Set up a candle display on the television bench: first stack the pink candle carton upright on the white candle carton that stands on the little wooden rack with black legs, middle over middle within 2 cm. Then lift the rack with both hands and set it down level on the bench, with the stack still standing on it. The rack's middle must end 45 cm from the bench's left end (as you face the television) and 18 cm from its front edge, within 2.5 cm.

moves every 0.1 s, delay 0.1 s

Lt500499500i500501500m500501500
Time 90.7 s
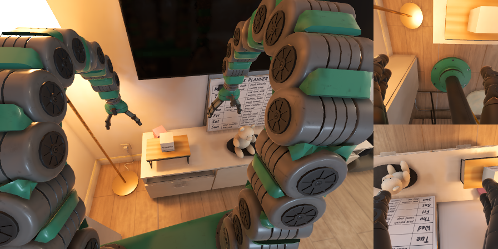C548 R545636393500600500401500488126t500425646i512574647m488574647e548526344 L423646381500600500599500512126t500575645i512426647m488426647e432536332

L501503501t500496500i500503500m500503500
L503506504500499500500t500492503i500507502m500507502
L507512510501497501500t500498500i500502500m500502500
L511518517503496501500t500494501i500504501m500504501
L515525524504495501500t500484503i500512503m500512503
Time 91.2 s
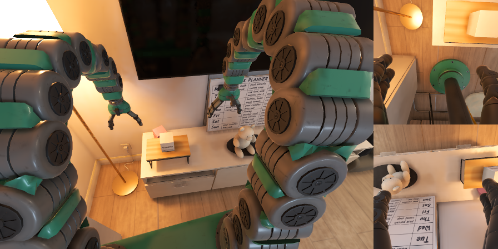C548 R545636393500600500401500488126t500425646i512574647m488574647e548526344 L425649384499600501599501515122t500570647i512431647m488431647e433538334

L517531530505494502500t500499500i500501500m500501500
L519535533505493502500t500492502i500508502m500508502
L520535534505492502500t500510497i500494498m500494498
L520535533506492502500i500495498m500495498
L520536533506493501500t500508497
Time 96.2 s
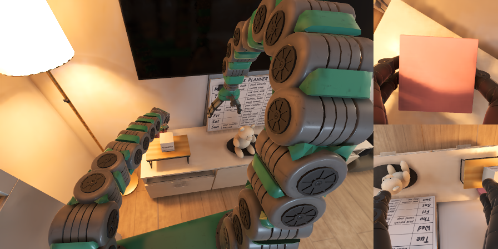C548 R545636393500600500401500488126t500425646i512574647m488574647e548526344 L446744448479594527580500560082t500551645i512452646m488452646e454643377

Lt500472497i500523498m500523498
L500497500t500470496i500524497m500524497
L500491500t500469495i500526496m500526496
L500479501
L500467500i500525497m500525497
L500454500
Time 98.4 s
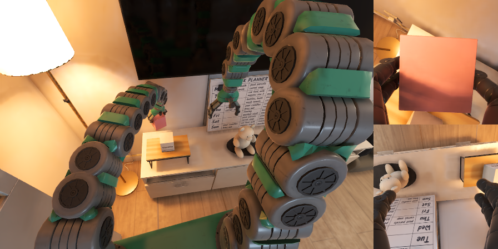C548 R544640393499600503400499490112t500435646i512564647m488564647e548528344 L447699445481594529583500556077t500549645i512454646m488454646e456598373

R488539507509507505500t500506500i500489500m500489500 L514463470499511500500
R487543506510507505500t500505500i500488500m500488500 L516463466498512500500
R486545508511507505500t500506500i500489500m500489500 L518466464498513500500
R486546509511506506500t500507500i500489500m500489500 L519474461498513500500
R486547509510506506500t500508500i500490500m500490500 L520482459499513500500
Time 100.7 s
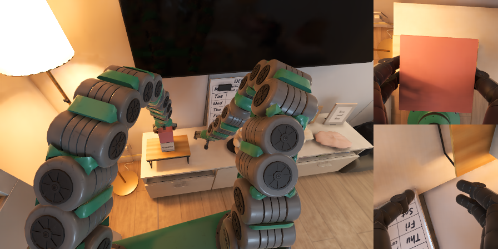C548 R524702404477585547405470508059t500461645i512537646m488537646e559583367 L466685406495594533599500515082t500552645i512452646m488452646e468567348

L501487495t500504500i500494500m500494500
L500477492t500510500i500490500m500490500
L494470489t500507500
L486468488t500504500i500495500m500495500
L478477489
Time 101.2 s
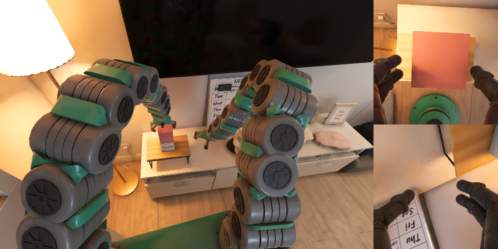C548 R524702404477585547405470508059t500461645i512537646m488537646e559583367 L465674402495594534599500515100t500560645i512443647m488443647e467559343

L475487491
L481494495
L491498499
L497500500
hold
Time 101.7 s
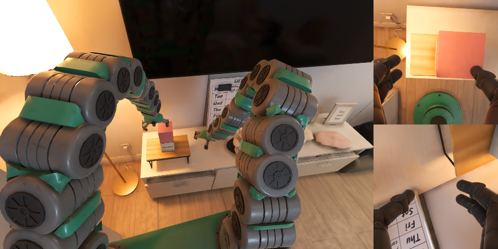C548 R524702404477585547405470508059t500461645i512537646m488537646e559583367 L456669399495594534599500515100t500560645i512442647m488442647e458553338

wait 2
R499502500 L500500501502500499500t500493500i500506500m500506500
R498504500501500501500 L499500502504500498500t500488500i500511500m500511500
R497507500502500502500 L497500505506501496500t500488500i500512500m500512500
R496511500503500503500 L496501506509502494500t500492500i500512500m500512500
R495514500504501505500 L494501508513503492500t500495500i500511500m500511500
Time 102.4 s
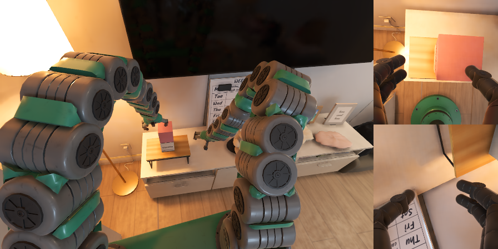C548 R523704404475584548406468508059t500461645i512537646m488537646e560585367 L456669400498592538599496515082t500550645i512451647m488451647e456553338

R494516499505501506500 L493502508514504491500t500496500i500505500m500505500
R493519498505500507500 L492502511516504490500t500495500i500505500m500505500
R493521498506500509500 L492504512516503489500t500503500i500501500m500501500
R493521497506501510500e533549490 L492504512516503489500t500495500i500508499m500508499e444528500
R493518497506501510500e531547487 L490504514517504489500t500498500i500501500m500501500e441535499
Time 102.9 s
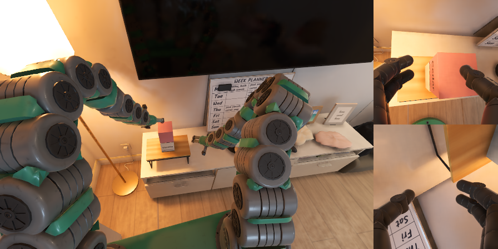C548 R519713404466577555410457505059t500461645i512537646m488537646e571603367 L453670406514578560597478506066t500544645i512461647m488461647e434559337

R494516496505501510500 L490506515517504489500t500495500
R495514496505501511500 L489507515516504489500t500495500i500502500m500502500
R496513495504501511500 L487509517516505489500t500497500i500499500m500499500
R497511496504500511500 L484513519517505489500
R497511495504500511500 L479517520517506490500
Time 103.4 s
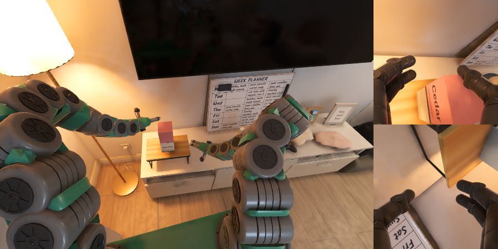C548 R516721402454564562420440503059t500461645i512537646m488537646e585626360 L447673415532554578591461490058t500539645i512464646m488464646e404581335

R498509496503500511500 L475522520516507492500
R498508496503500511500 L475527517515508496500
R498507495502500511500 L474530516514509499500
R497506494502500511500 L476532511513510503500
R498507495502500511500 L477532506513510507500
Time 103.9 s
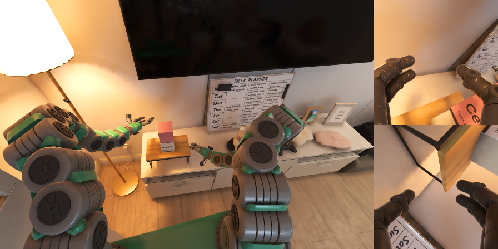C548 R514726400442550565434425499059t500461645i512537646m488537646e590639358 L435684425548528583584457466059t500539645i512462646m488462646e390608343

R499506495502500511500 L479530501513509511500
R500504496501500511500 L483527497512508512500
R499504496501500510500 L485523495512507513500
R498504495501499508500 L488521492512507514500
R499502497501500507500 L489520490512507514500
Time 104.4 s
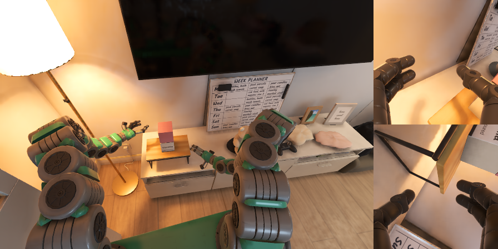C548 R513728397433536565451413497059t500461645i512537646m488537646e590649361 L425698426558520579581483444059t500539645i512462646m488462646e382626347

R500502498501500505500 L490516490512507513500
R500501499501500503500 L492514490512506513500
L493515489512506513500
R500501500 L494515488512506513500
L494513488512506514500
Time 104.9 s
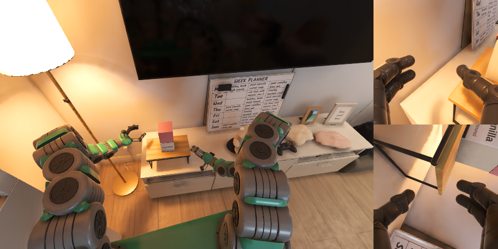C548 R513729396430529566458409496059t500461645i512537646m488537646e590653362 L421707421563518576575513435059t500539645i512462646m488462646e377636345

L494511489512506514500
L495511489513506513500
L497511488513506512500
L498511487512506513500e500511493
L497511487512506513500
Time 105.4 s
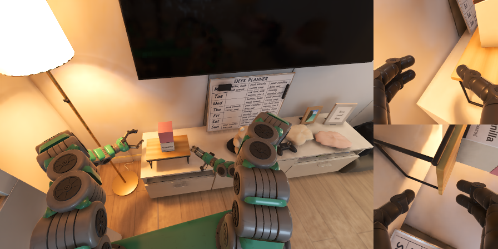C548 R513729396430529566458409496059t500461645i512537646m488537646e590653362 L418714414567517572558549435059t500539645i512462646m488462646e374642342

L498510488513506513500
L498509488513505513500
L499508488513505513500
L499508487513506513500
L499508487513507513500
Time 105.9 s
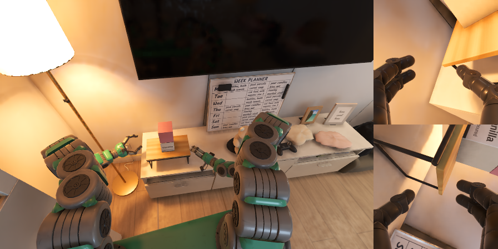C548 R513729396430529566458409496059t500461645i512537646m488537646e590653362 L417719407570518569538573443059t500539645i512462646m488462646e374647339

L499509487512507512500
L500509487512506512500
L501508487512506513500
L501507488512507513500
L500507488512508513500
